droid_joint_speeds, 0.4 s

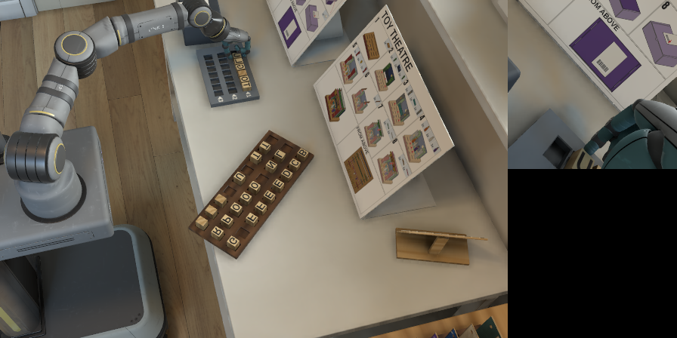R joints -71 80 -81 61 67 50 16, 582 334 28, 0 0 -100, 100 -3 0, 14, tips 12 21 104, 13 58 105, 5 36 62. Torso joints 406. Base. Camera 290 -796 1255, 16 52 -84, 97 -26 3

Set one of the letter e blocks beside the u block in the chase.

[0.00, -0.08, -0.03, -0.01, -0.05, 0.07, -0.01, 0.82, 0.000, 0.000, 0.000, 0.000, 0.000, 0.000, 0.000, 0.000, 0.000, 0.000, 0.000, 0.000, 0.000]
